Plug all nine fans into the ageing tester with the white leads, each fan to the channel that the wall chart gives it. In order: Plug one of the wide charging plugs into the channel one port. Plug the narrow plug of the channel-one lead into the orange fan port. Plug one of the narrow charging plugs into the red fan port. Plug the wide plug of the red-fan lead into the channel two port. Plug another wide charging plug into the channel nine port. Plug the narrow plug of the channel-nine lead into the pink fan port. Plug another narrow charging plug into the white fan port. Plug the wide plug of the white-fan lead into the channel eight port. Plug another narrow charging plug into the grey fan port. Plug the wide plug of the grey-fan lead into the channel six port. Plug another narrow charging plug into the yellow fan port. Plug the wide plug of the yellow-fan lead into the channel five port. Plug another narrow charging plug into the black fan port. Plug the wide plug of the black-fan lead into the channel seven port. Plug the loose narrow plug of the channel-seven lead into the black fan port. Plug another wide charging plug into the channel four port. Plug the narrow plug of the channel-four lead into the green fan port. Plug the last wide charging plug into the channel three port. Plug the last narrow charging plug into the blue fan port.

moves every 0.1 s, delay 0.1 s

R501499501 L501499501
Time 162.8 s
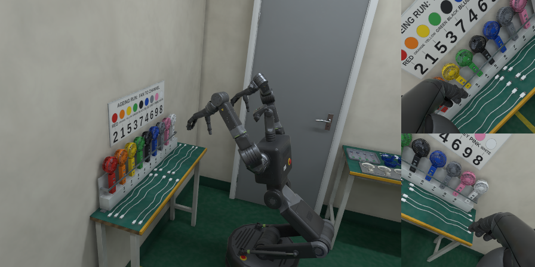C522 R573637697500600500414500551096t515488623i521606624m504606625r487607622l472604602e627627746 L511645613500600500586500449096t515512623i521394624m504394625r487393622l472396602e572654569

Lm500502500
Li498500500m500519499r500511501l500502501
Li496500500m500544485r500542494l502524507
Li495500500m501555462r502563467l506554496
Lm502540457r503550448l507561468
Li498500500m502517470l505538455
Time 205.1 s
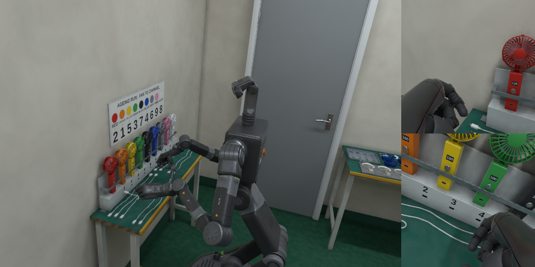C522 R459729647490596475407500537009t517529607i518564608m506544575r490540566l478539560e556715669 L441715562447567553584534541012t517472607i517434608m507456574r490460566l478460559e532707483

B501565500
B501564500
B501564501
B500562501
B500560500
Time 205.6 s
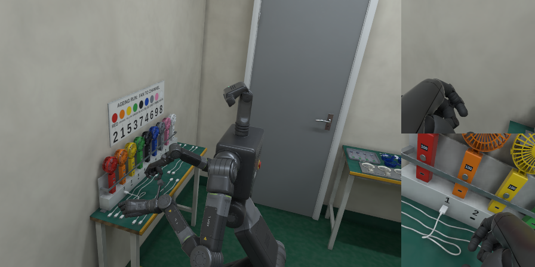C522 R446729614490596475407500537009t517529607i518564608m506544575r490540566l478539560e543715636 L429716528447567553584534541012t517472607i517434608m507456574r490460566l478460559e520707449

B501555500
B501551500
B501548501
B501543500
L500499501 B501538500
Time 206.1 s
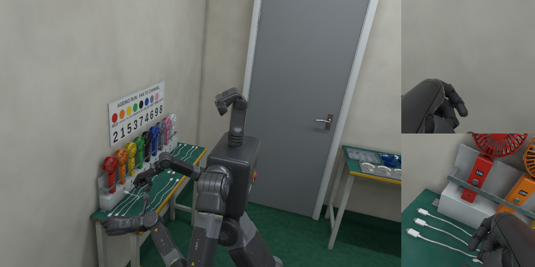C522 R436729585490596475407500537009t517529607i518564608m506544575r490540566l478539560e533715608 L419716500447567553584534541012t517472607i517434608m507456574r490460566l478460559e510707421

B500532500
B500526501
B500519500
B500513500
B500507500
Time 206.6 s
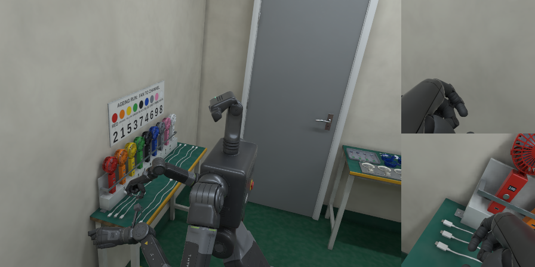C522 R430729570490596475407500537009t517529607i518564608m506544575r490540566l478539560e528715592 L413716484447566553584534542012t517472607i517434608m507456574r490460566l478460559e504707406

hold
hold
hold
hold
R499500500
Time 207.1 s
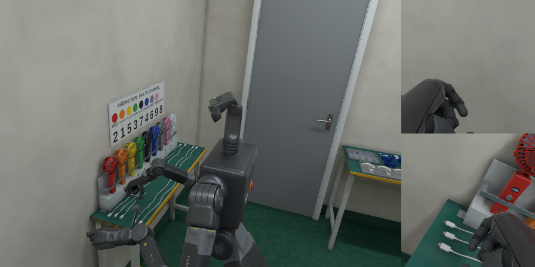C522 R430729569490596475407500537009t517529607i518564608m506544575r490540566l478539560e527715590 L413715483447567553584534542012t517472607i517434608m507456574r490460566l478460559e504707404

R497504501
R494509503
R488519506
R482526508
R478531509500501500500
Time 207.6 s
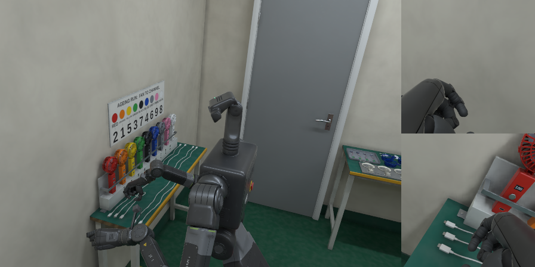C522 R427733569490596475407500537009t517529607i518564608m506544575r490540566l478539560e526715590 L413716482447567553584534542012t517472607i517434608m507456574r490460566l478460559e504707404

R479530509
R484523507500501501500 L500499501
R490515504
R496507502
hold
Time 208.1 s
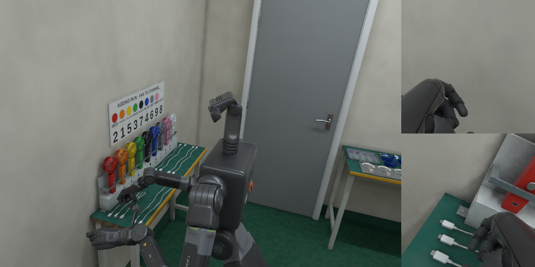C522 R418746573490596474407500538009t517529607i518564608m506544575r490540566l478539560e523715588 L413716483447567553584534542012t517472607i517434608m507456574r490460566l478460559e504707404

hold
R500499501
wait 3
R500499501
hold
hold
R500499501
hold
hold
R500502499498500501500
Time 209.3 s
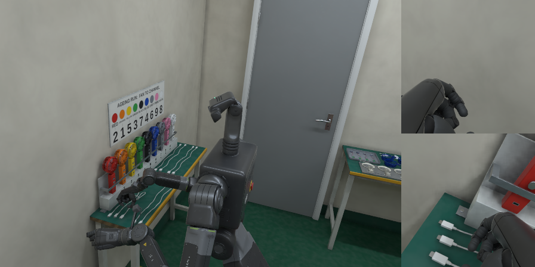C522 R418746573490596475407500538009t517529607i518564608m506544575r490540566l478539560e522715588 L413716483447567553584534542012t517472607i517434608m507456574r490460566l478460559e504707404

R499505498495500502500
R499510495490501504500
R498513493487501505500
R498514493487501505500
R498512495490501504500
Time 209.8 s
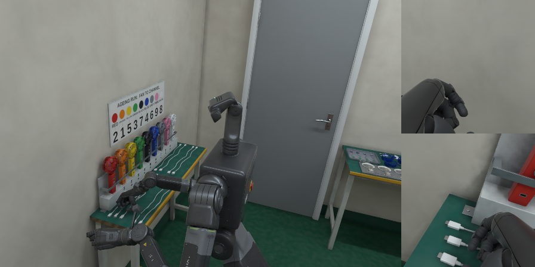C522 R417751570484591462408500538009t517529607i518564608m506544575r490540566l478539560e525716586 L413715483447567553584534542012t517472607i517434608m507456574r490460566l478460559e504707404

R499512498494501503500
R499512498
R498509496
R497506493
R497504493e496499499
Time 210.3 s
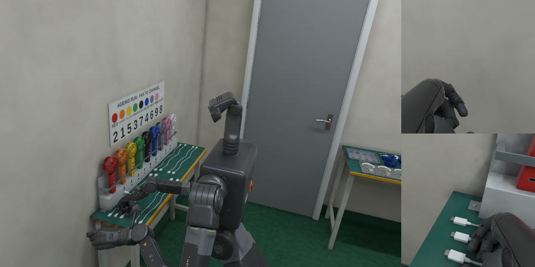C522 R416756568481587455408500539009t517529607i518564608m506544575r490540566l478539560e526717584 L413715483447567553584534542012t517472607i517434608m507456574r490460566l478460559e504707404

R498504494e497498503
hold
hold
hold
Rt501503500i500498501
Rt500505500i500496501
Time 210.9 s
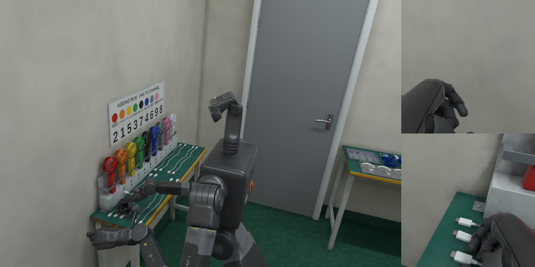C522 R415757566480587455408499539009t517529607i518564607m506544575r490540566l478539560e525717585 L413715483447567553584534542012t517472607i517434608m507456574r490460566l478460559e504707404

hold
Ri501495500
Rt500502500i501494500
hold
Rt501498499i500500499
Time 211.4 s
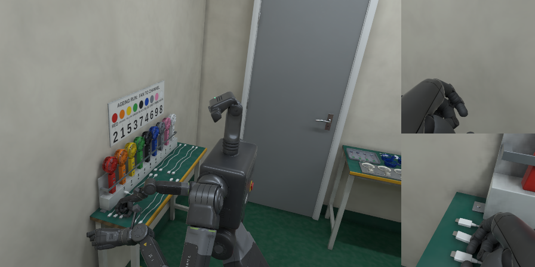C522 R415757566480587456408499539002t517534607i519559608m506543575r490540566l478539560e525717585 L413715483447567553584534542012t517472607i517434608m507456574r490460566l478460559e504707404

Rt500501498i500498498m500500499r500500499l501500499
Rt501504497i501496497m500500497r500500497l501500497
Rt501506497i501495498
Rm500500497r500500497l501500497
Rt500506498i500494498m500500497r500500497l501501497
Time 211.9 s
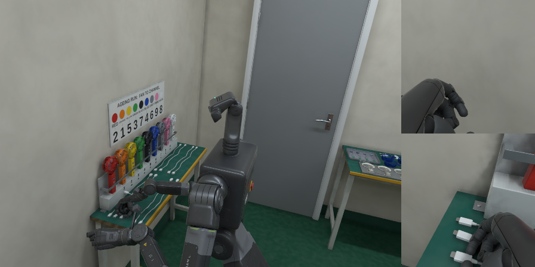C522 R415757566480587455408499539001t518534606i519558607m506544572r490540564l479539558e525717584 L413715483447567553584534542012t517472607i517434608m507456574r490460566l478460559e504707404

R500501500m500500497r500500497
R500496500m500500497r500500497l500500498
R501491500i501494497m500500497r500500497l500500498
R501485501m500500497l500500498
R501481503500501500500t500503498i501497498m500500497r500501498l500501498
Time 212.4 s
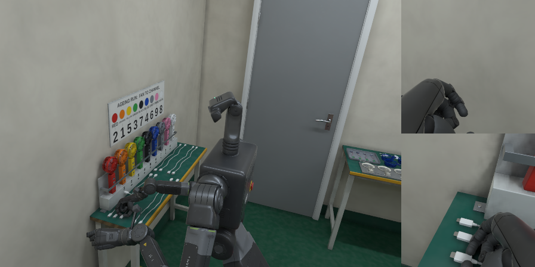C522 R415756566481587455408500539001t518534606i518558608m506544568r490540560l479539554e525717585 L413716483447567553584534542012t517472607i517434608m507456574r490460566l478460559e504707404

R503474506500506500500t500502499m500501498
R505466509500511500500r500502500l500501500
R508459511500515500500i500497499e503502499
R508455514500518500500t500503499e501498505
R508462518501520500500t500504498i500496498r499501499e499498504
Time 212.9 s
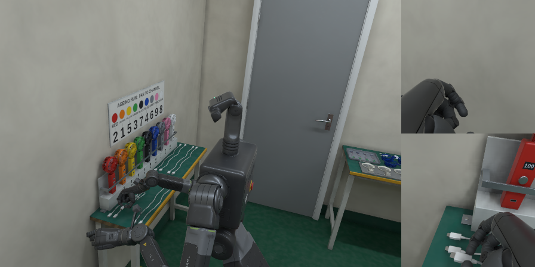C522 R417741569475587458414500551002t518534606i519558608m506545565r490542558l479541552e527718584 L413716483447567553584534542012t517472607i517434608m507456574r490460566l478460559e504707404

R507472519500520500500i501495497m500500499l500501499e499500499
R507483518500520500500t500505498i501494497r499501498e499501498
R505490516500519500500t501506497e498500500
R504495515501519500500i501493496m500500499l500500499e497500498
R504497516501520500500t501507497e497499498
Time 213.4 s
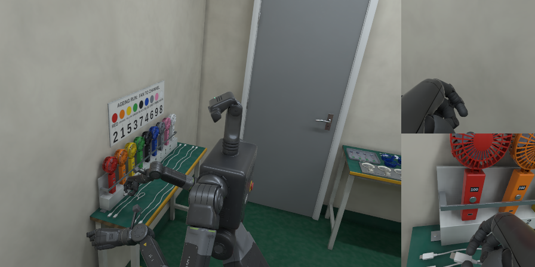C522 R420728578462587470436499577002t517534606i518557608m506545564r489543557l478542552e527717585 L413716483447567553584534542012t517472607i517434608m507456574r490460566l478460559e504707404

R504498516500520500500e496498501
R504499517500519500500t500505498i501495497e495498500
R504500518500519500500t500503499i501496498e494498500
R504500518501519500500m500500501r500500501l501500501e492496502
R504500518501520500500m500500502l501499502e491496501
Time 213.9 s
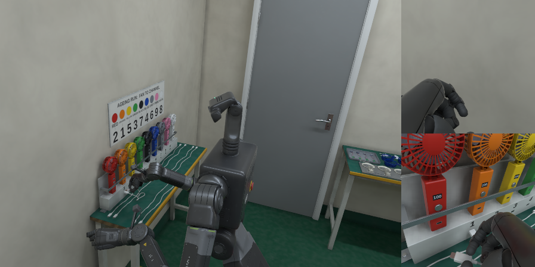C522 R422728586454587484466499594002t517534606i518557608m506545563r489543556l478542551e525717585 L413715483447567553584534542012t517472607i517434608m507456574r490460566l478460559e504707404

R504500518501520500500r500499502e490496501
R503500518500520500500e488495502
R503500517500520500500e488495499
R502500516500520500500
R501501515500519500500
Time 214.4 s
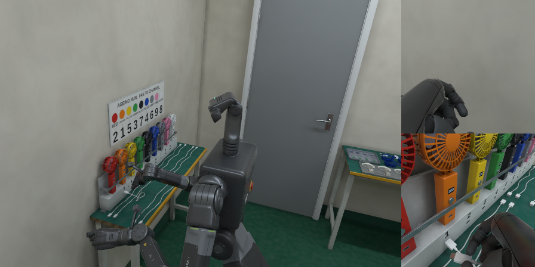C522 R424728596451587502500498600002t517534606i519557608m506545565r490542558l478541553e520714586 L413716483447567553584534542012t517472607i517434608m507456574r490460566l478460559e504707404

R500502516501517500500
R499503518501515500500
R494506521500514500500
R490509524500513500500
R490510520500510500500
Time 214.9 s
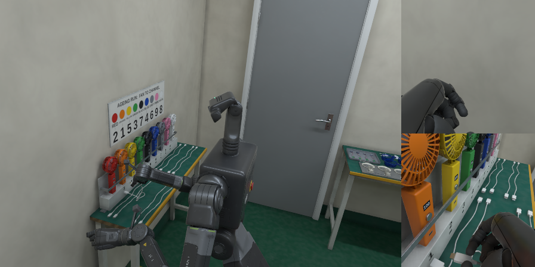C522 R423729605453587517529497596002t517534606i519557608m506545565r490542558l478541553e513712581 L413716483447567553584534542012t517472607i517434608m507456574r490460566l478460559e504707404

R492507515500507501500t500505498
R496503508500504501500i501495498m500500499r500501499l500501499
R499501503t500504498i500497498
Rm500500501
Rr500499500l501499501
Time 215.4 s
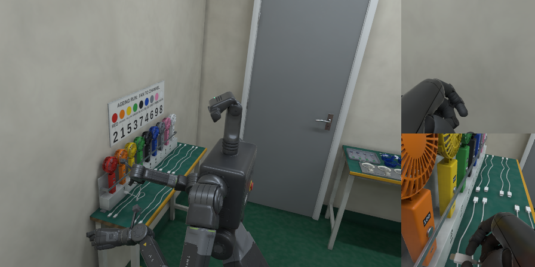C522 R420733612455587522540498592002t517534607i519557608m506545564r490543558l478541552e508710581 L412716483447567553584534542012t517472607i517434608m507456574r490460566l478460559e504707404

Rr500499501
R499499501501501499500t501506497i501494497
R495499503502502498500t502509496i502491495
R491499504502503498500m500500499r500501498l500501499
R487500505503504498500t501510495m500500498
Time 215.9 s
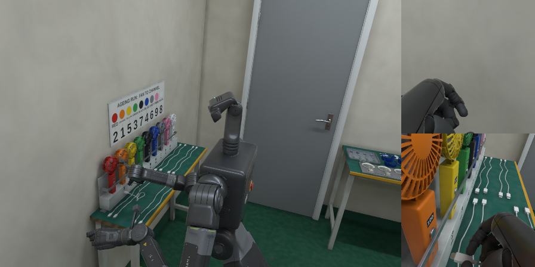C522 R418733612457587524541495591002t518534606i519557608m506545566r490542559l479540553e506709580 L413715483447567553584534542012t517472607i517434608m507456574r490460566l478460559e504707404

R488499505503504498500l500501498
R491499504502502498500i501491495
R495499503501501499500m500501499r500501499
hold
hold
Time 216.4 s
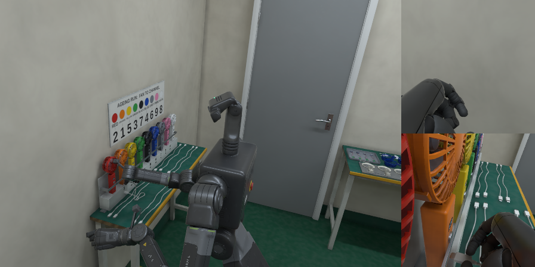C522 R414733614461587529545491589002t517534607i518557608m506545563r490543556l478542551e499704579 L412716483447567553584534542012t517472607i517434608m507456574r490460566l478460559e504707404

hold
hold
hold
R501500501
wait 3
R499500500
R498500500
R497499500
R497499501
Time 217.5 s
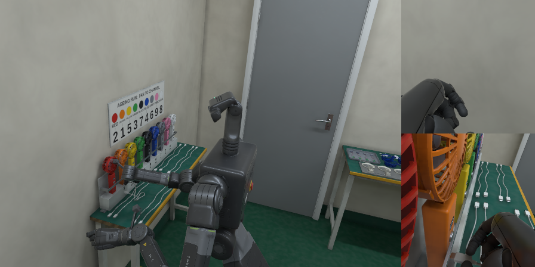C522 R413733614460587529545491589002t517534607i518557608m506545563r490543556l478542551e499703578 L413716483447567553584534542012t517472607i517434608m507456574r490460566l478460559e504707404

hold
Rt501512494i502489494
Rt502514492i503487492
Rt502516491i503485491
Rt503518490i504484490
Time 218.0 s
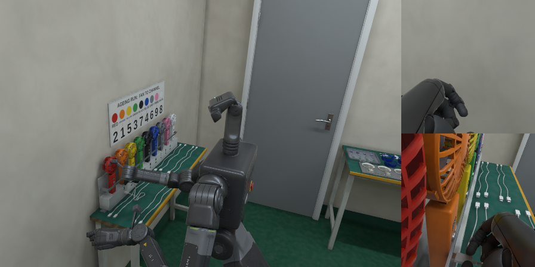C522 R413733614461587529545491589002t517534607i518557608m506545563r490543556l478542551e498703578 L413715483447567553584534542012t517472607i517434608m507456574r490460566l478460559e504707404

Rt503520488i504481487
hold
R499499501
R497499502499501502500
R496499502498502503500
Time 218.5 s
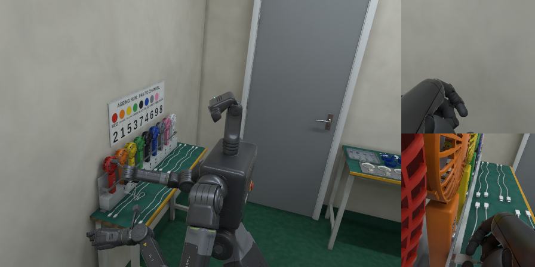C522 R413733614461587529545491589002t516534607i519557608m506545563r490543556l478542551e498703578 L413715483447567553584534542012t517472607i517434608m507456574r490460566l478460559e504707404

R495498502498502504500
R494499503498502504500
R494499503498502504500
R494499503
hold
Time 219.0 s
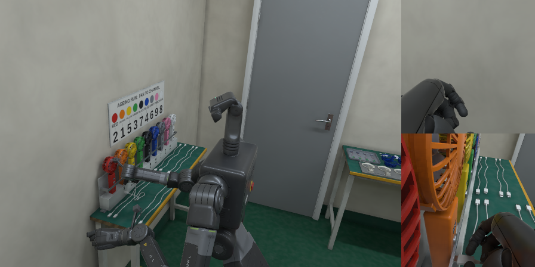C522 R412733614457586528549496587001t514535606i519558609m506545563r490543556l478542551e498702578 L413715483447566553584534542012t517472607i517434608m507456574r490460566l478460559e504707404

hold
Rt507519489
hold
hold
hold
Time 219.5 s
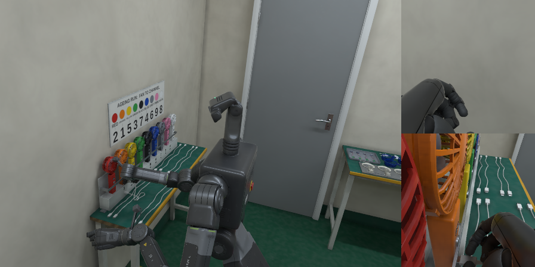C522 R411733615456586528549497587001t515535606i519558609m506545563r490543556l478542551e497702578 L413715483447566553584534542012t517472607i517434608m507456574r490460566l478460559e504707404

hold
R497500503500501502500
R496500503500502503500
R494500503501503503500
R493500504501503503500
